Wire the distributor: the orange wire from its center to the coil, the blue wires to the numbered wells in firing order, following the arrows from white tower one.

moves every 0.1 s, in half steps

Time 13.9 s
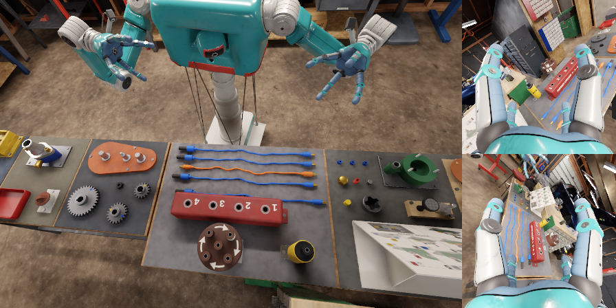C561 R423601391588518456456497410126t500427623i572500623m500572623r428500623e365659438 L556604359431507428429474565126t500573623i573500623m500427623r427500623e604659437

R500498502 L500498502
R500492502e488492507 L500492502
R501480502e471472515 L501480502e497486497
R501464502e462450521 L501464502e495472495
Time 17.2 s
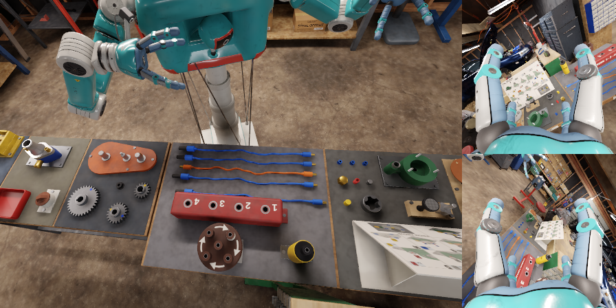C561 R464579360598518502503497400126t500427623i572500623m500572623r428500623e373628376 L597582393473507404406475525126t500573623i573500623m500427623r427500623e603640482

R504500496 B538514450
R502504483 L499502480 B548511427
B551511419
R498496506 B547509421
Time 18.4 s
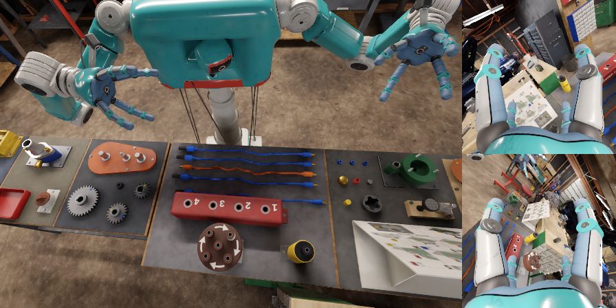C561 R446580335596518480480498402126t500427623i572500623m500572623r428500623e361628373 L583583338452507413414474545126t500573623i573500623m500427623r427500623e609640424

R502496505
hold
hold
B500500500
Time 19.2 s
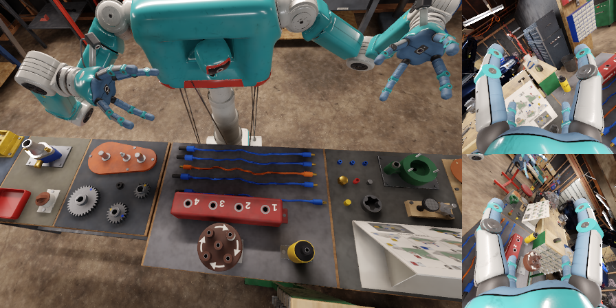C561 R447580335596518480480497402126t500427623i572500623m500572623r428500623e361628373 L583583338452507413414474545126t500573623i573500623m500427623r427500623e609640424

E433561
hold
hold
hold
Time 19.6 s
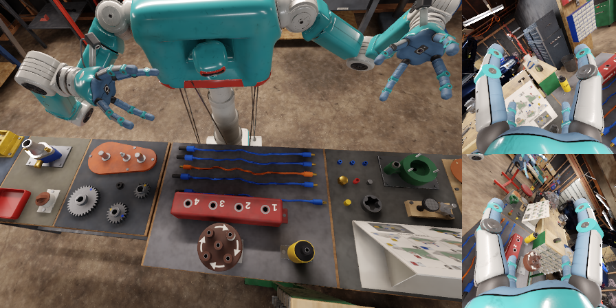C561 R447580335596518480480497402126t500427623i572500623m500572623r428500623e361628373 L583583338452507413414474545126t500573623i573500623m500427623r427500623e609640424

hold
hold
hold
hold
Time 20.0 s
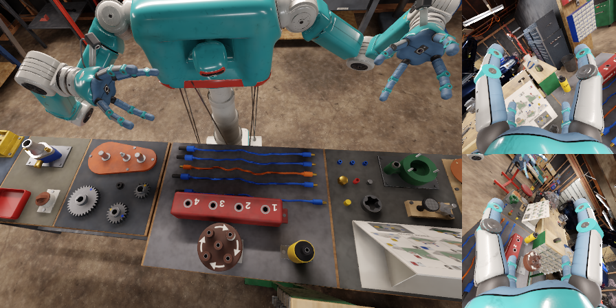C561 R447580335596518480480497402126t500427623i572500623m500572623r428500623e361628373 L583583338452507413414474545126t500573623i573500623m500427623r427500623e609640424

R504500503498500502500t500507500i494500500m500494500r506500500 L496496501502504502500t500493500i493500500m500507500r507500500
R510506504495498507500t500512500i488500500m500488500r512500500 L488492502505510507500t500488500i488500500m500512500r512500500
R523516508489496517500t500511500i489500500m500489500r511500500 L469486503514524516500t500489500i489500500m500511500r511500500
R535526509484496526500t500509499i490500499m500490499r510500499 L453480503520538525500t500491500i489500500m500511500r511500500
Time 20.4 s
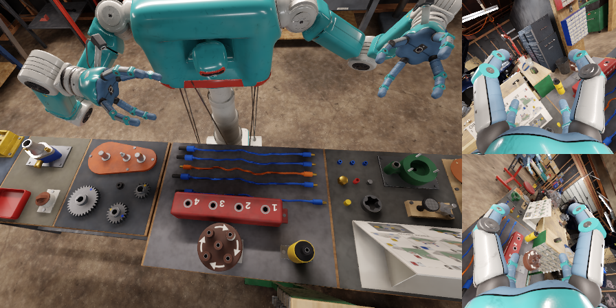C561 R449582336595523480482492402111t500438624i562500624m500562624r438500624e361627372 L580581339444508418421467551111t500562623i562500624m500438624r438500624e611638422

R541534510481494533500t500506500i490500500m500490500r510500500 L445474502527544535500t500494500i489500500m500511500r511500500
R543540513478490535500t500505500i489500500m500489500r511500500 L444474497530542539500t500495500i489500500m500511500r511500500
R541542512478490535500t500505500i488500500m500488500r512500500 L449476492531536545500t500495500i489500500m500511500r511500500
R538544514476490535500t500506500i489500500m500489500r511500500 L453478487535530550500t500494500i489500500m500511500r511500500
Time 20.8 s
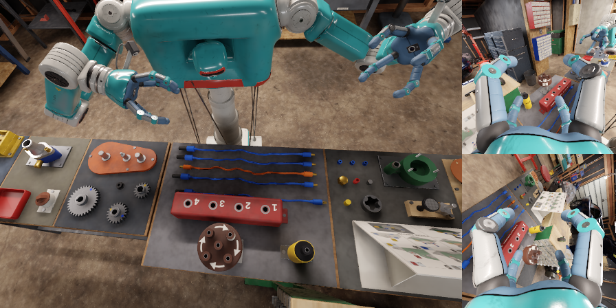C561 R458591338588544480492474404092t500445623i550500623m500550623r450500623e364620366 L567577338420504440452436560092t500555624i550500623m500450623r450500623e612633412

R534546513476488535500t500507500i489500500m500489500r511500500 L461484480536526552500t500493500i489500500m500511500r511500500
R532548513477484533500t500508500i488500500m500488500r512500500 L464490472538520552500t500492500i488500500m500512500r512500500
R529548511477484533500t500509500i488500500m500488500r512500500 L469496463540514553500t500491500i488500500m500512500r512500500
R525550510477484533500t500509500i488500500m500488500r512500500 L472504457541508551500t500491500i488500500m500512500r512500500
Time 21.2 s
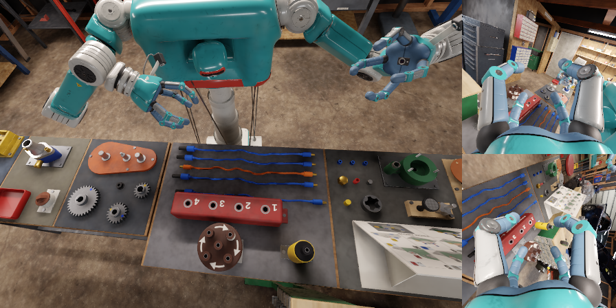C561 R465603340576561479510457410069t500454623i537500624m500537624r463500624e368615362 L559574332413486452492409541069t500546624i537500624m500463624r463500624e609636406

R522550512479482531500t500511500i494500500m500494500r506500500 L473514453543504551500t500489500i494500500m500506500r506500500
R521550511479480531500t500512500i494500500m500494500r506500500 L471524451545502551500t500488500i494500500m500506500r506500500
R517550511479478531500t500512500 L470534447545500549500t500488500
R515552510479478531500t500510497i483500494m500483494r517500494 L468544446546496545500t500490497i482500494m500518494r518500494
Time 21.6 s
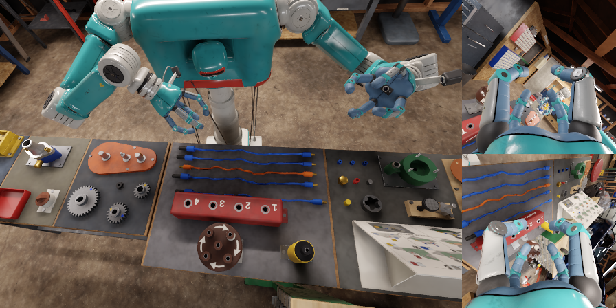C561 R469615342563574479534448422047t500468623i529500624m500529624r471500624e373612358 L553579321421471447529405509047t500532624i529500624m500471624r471500624e606640405

R513552510479476531500t500503500i498500500m500498500r502500500 L461558450546494544500t500496500i498500500m500502500r502500500
R509552509479474529500t500501500 L456568455545492539500i502500500
R507552509482472528500 L451578462545490535500t500500501i507500502m500493502r493500502
R505552509484472528500 L450586472544488531500
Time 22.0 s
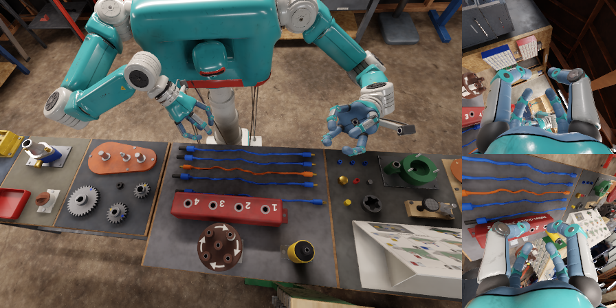C561 R471627344550584477559448439040t500472623i526500623m500526623r474500623e378610356 L544594310433469432557420480040t500528623i526500623m500475623r475500623e607640407

R501552508485470530500 L458596483545484523500
R499550508486470528500i501500500m500501500r499500500 L471602489546480517500e554384480
R497550508486468526500 L491604495545474507500
R493550505488468526500 L505606497549472499500
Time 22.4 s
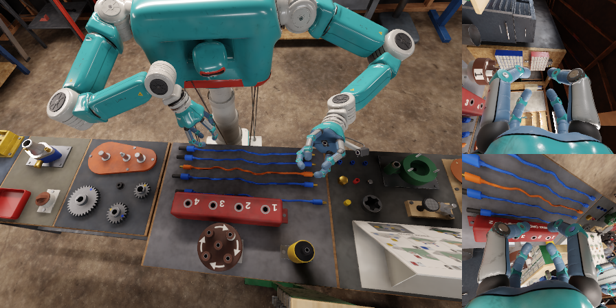C561 R470639345536590477581457460041t500472623i527500623m500527623r473500623e381609355 L537616307448487416571438466041t500527623i527500623m500473623r473500623e616619403

R489548504489468529500 L516602502550470492500
R487548504492466527500 L519598509551472486500
R485546504494464525500 L520590517553476482500
R481544503496464526500 L517584523556480478500
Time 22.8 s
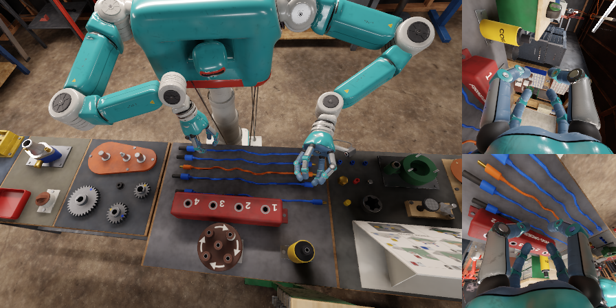C561 R467650345523595479596474486041t500472623i527500623m500527623r473500623e384609354 L542639308467525409574446459041t500527623i527500623m500473623r473500623e617607397

R477542503498464526500 L514578528558484477500
R476542500500464526500 L511574534561488475500
R472542500502464527500 L510566540563492475500
R468540499506464525500 L512562542563494475500
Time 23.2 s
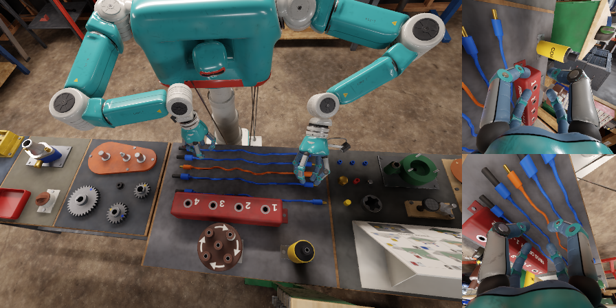C561 R462660345508598483599494513042t500472623i527500623m500527623r473500623e385608353 L546657316484566427569454444041t500527623i527500623m500473623r473500623e615600388

R466538499509464524500 L513556545563496475500
R464536496510466524500 L515550545563496475500
R460536496513466522500 L520544543563496475500
R458534498515466521500 L522538540562496477500
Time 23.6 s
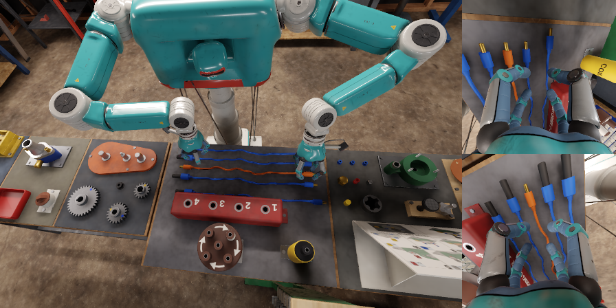C561 R454669345494599491592509538042t500472623i527500623m500527623r473500623e385608353 L550669326502593464563471428041t500527623i527500623m500473623r473500623e610599379

R462528498515472519500 L521528534554494480500
R470520499514478514500 L518520527543494484500
R482512501509486507500 L511512518528496490500
R490504500503494505500 L507506509515498494500
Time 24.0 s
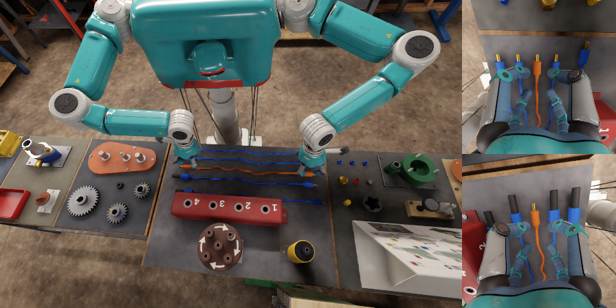C561 R447674344485599499583513554042t500472623i527500623m500527623r473500623e384608354 L554674332514599496563488424041t500527623i527500623m500473623r473500623e605601372

R496500501
hold
R500498502500500500500
hold
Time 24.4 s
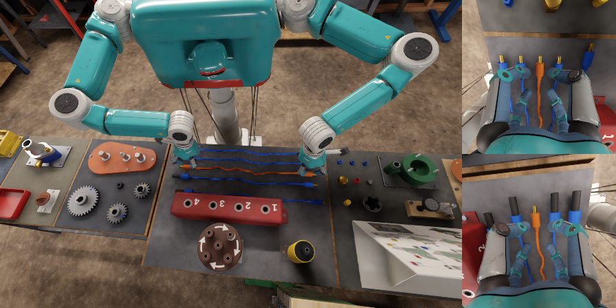C561 R446675344484599499582514555042t500472623i527500623m500527623r473500623e384608353 L555675332515599499564489424041t500527623i527500623m500473623r473500623e604601371

hold
hold
hold
R502494502 L499496504
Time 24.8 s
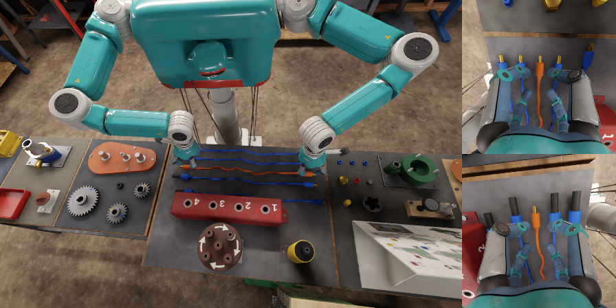C561 R446675344484599500582514555042t500472623i527500623m500527623r473500623e384608353 L555675332515599499564489424041t500527623i527500623m500473623r473500623e604601371

hold
L502496502
hold
hold
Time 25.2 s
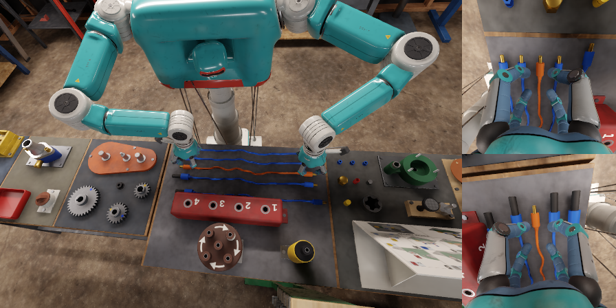C561 R446674344484599500582514555042t500472623i527500623m500527623r473500623e384608353 L555675333515599499564489424041t500527623i527500623m500473623r473500623e604601372

R498510498500494500500 L498510500500502500500
R497524495500488500500 L494526499500504500500
R495542493500486500500 L494546499500506500500
R497554493500490498500 L496556499
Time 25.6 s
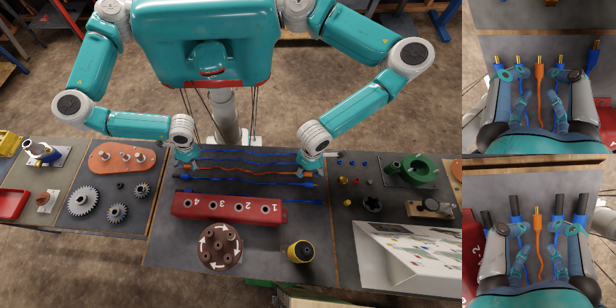C561 R446680343484599499578514561042t500472623i527500623m500527623r473500623e385611354 L554680332515599498561489422041t500527623i527500623m500473623r473500623e603604371

R498548498500494500500 L498548502500502500500
R500532500500498500500t500503501i495500500m500495500r505500500 L500532502t500496500i496500500m500504500r504500500
R500518502t500504501i494500500m500494500r506500500 L500518502t500495500i495500500m500505500r505500500
R500508502t500505500 L500508502t500495500i495500500m500505500r505500500
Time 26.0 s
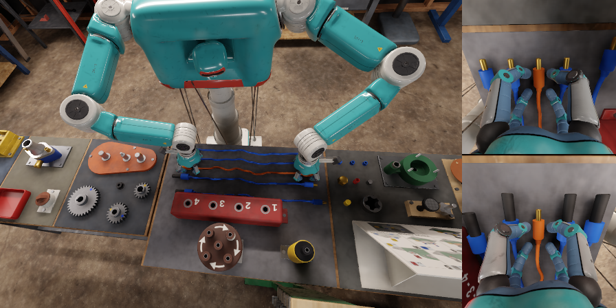C561 R446688343484599499577513563037t500474624i524500623m500524623r476500623e385615355 L554689332515599498561489421036t500524623i525500623m500475623r475500623e602609370

Rt500506500i494500500m500495500r506500500 Lt500495500i495500500m500505500r505500500
R496504499t500506500i494500500m500495500r506500500 L500502500t500495500i495500500m500505500r505500500
Rt500506500i494500500m500495500r506500500 Lt500495500i495500500m500505500r505500500
R494506497t500501499i494500499m500495500r506500499 Li495500500m500506500r505500500
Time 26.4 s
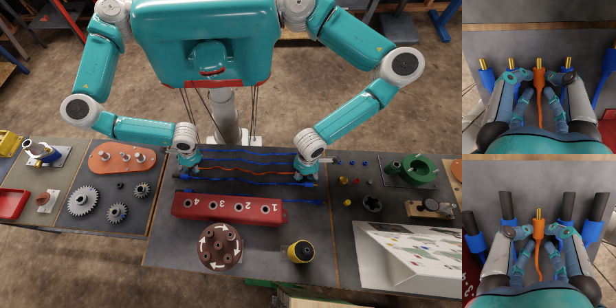C561 R446688343485599499577513563029t500480624i519500624m500522623r482500624e385615355 L553689333515599498561489421028t500519624i520500624m500478623r480500623e602609370

R494508497i499500499m500495500r506500500 L502504498t500500499i500500499r505500500
Rt500500499m500494500r506500500 Li500500499m500507499r506500499
Rr506500499 Lm500507499r506500499
Rt500503499i494500498m500496498r505500497 Lr506500500
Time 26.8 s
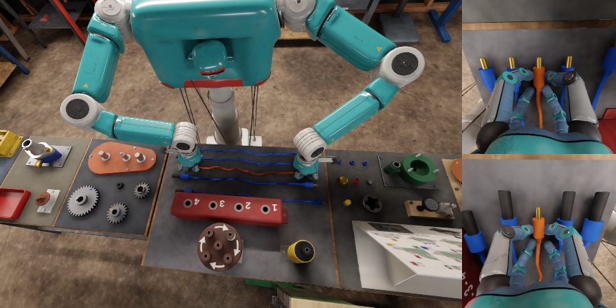C561 R446688343486599499577512563028t500479623i519500624m500521624r486500624e385615355 L553689333515599499561490421027t500520623i521500623m500480624r486500623e602609370

Rt500508497i487500495m500490496r511500494 Lm500507499r499500500
Rt500511495i481500491m500484492r515500490 Li499500500r499500500
Rt500511495i481500491m500486493r516500491 Lt500501500m500506499
R496498499 L502500498m500506500
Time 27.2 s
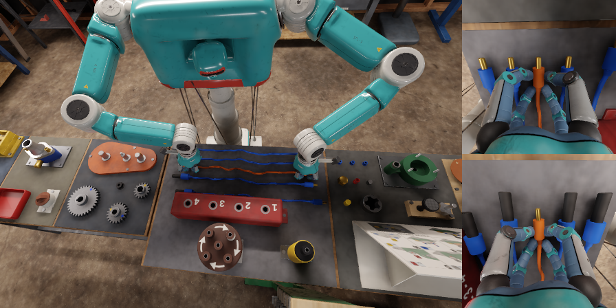C561 R446689343485599499577513563018t500484622i516500623m500514621r489500622e386616355 L553689333515599499561490421023t500520623i521500623m500484623r486500623e602609370

R496496499m500490495 L502496498
Lm500506500
R498496500m500489495 Lt500499500i496500499m500504498r504500498
Lt500494498i490500496m500510494r511500495
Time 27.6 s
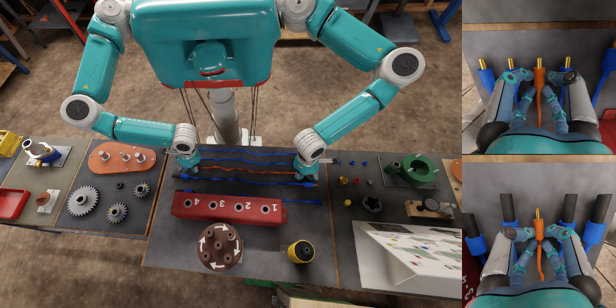C561 R445688342484599499577513562016t500485621i515500623m500514620r490500622e385615355 L553689332515599498561489421021t500520623i520500623m500486624r485500624e602609370

Lt500490495i484500492m500516490r517500491
Lt500491496i486500493m500515492r516500492
R500496502 Lt500494497i490500495m500512494r513500494
Lt500493497i489500495m500514493r515500493
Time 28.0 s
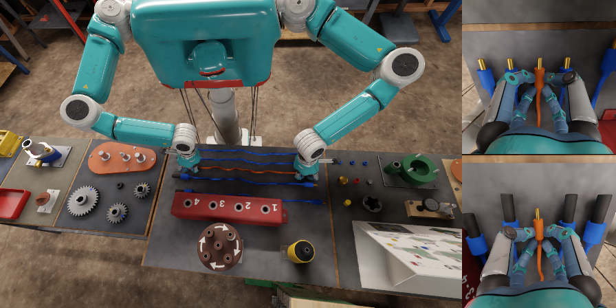C561 R445688342484599498577513563016t500485621i515500623m500514621r490500622e385615355 L553689332515599498561489421016t500517622i516500622m500488623r487500623e602609370

R502490498 L500488500t500492497i487500494m500515492r516500492
R507478493499502496500 L497476493497496504500m500516491r517500491
R518454474494508487500 L492452474492486513500t500494497i489500495m500514492r514500492
R528434452487514478500 L487430455486476524500t500495498i492500496m500511494r512500494
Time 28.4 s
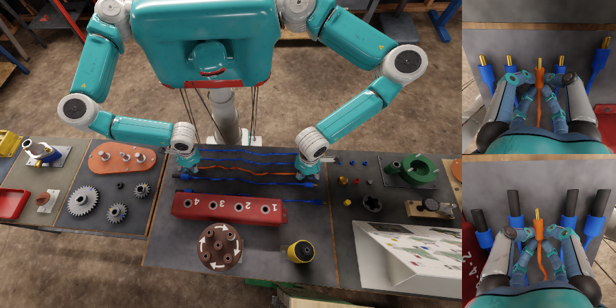C561 R447683340488599497579511560016t500485621i515500623m500514621r490500622e385613355 L553684330511599496565490425015t500516622i515500621m500488623r488500623e603607370

R534426434484518471500 L485424439483470532500
R534430426483522467500 L490430432480464537500
R532434422479524462500 L493436430480462539500
R532436422480524460500 L493440430478462539500
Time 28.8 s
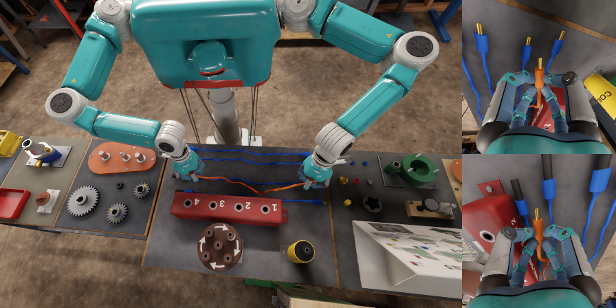C561 R455668324511598484589498546016t500485621i515500623m500514621r490500622e381609355 L550669315488598482583500444015t500516622i515500621m500488623r488500623e606602374

R532440422480524460500 L494442432478462539500
R530442422478526460500 L496446433477462541500
R530444422478526460500 L496448433477460541500
R532446422480526460500 L494450432477460541500e503506507
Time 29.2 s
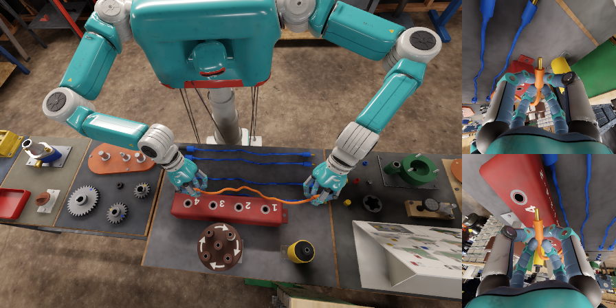C561 R462656306534587465592477531016t500484621i515500623m500514621r490500622e378609356 L548658299469586460593520469015t500517622i515500621m500488623r488500623e608602377

R532446422480526460500 L493450430478462539500e500508502
R532448422478526460500 L495450430478462539500e496514497
R532450422478524462500 L494452432478462539500
R530450424479524464500 L494454432478464537500
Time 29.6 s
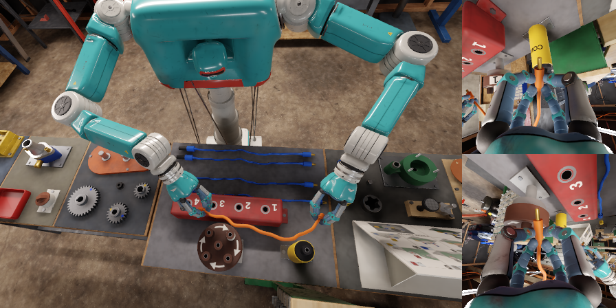C561 R469644288549568445587454520016t500485621i515500623m500514621r490500622e382613355 L546647283460567437589544491015t500516622i515500621m500488623r488500623e607605376

R526456435483520469500 L495460443483470532500
R520466448488516476500 L497468455486476524500
R513478470492510485500 L498478471492484515500t500494497i490500496m500513493r513500493
R506488487495504493500 L500488488497492508500
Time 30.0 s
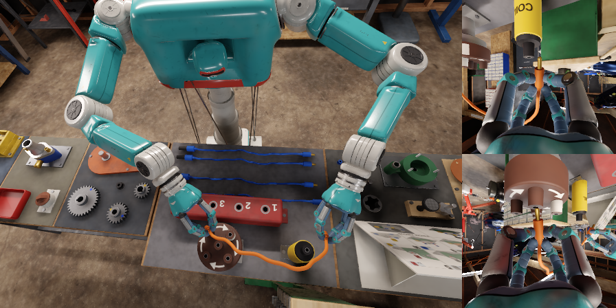C561 R474637276553553433579440514016t500484622i515500623m500514621r490500622e388616355 L545640272462553424580560501015t500516622i515500621m500488623r488500623e604610374

R502492498496502497500 L500494498
R500494502 L500496502498498500500
hold
R500498502
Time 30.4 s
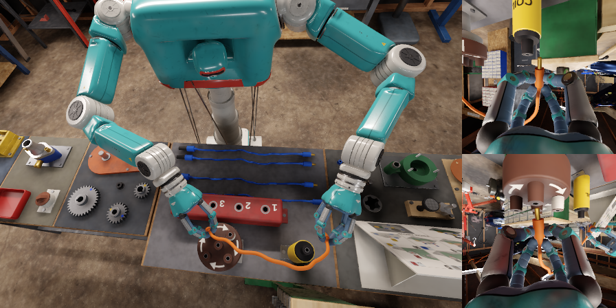C561 R474636275553551432578439515017t500483622i517500623m500514621r490500622e389617355 L545640271463551423580561502015t500516622i515500622m500488623r488500623e604611374

hold
hold
R503496496495500493500 L494498499491500505500
R507494491486500484500 L485498494482500511500
